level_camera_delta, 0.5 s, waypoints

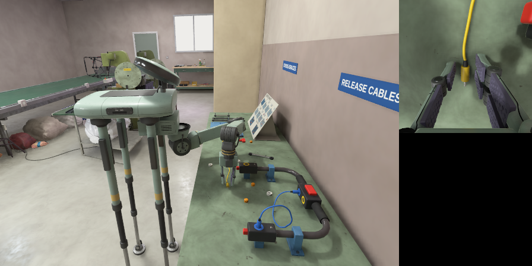R 126 607 918, 0 100 0, 100 0 -5, 30. Base. Camera 633, -1 36 93, 100 2 0

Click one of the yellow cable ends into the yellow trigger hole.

R500507501500499500470 B500500500
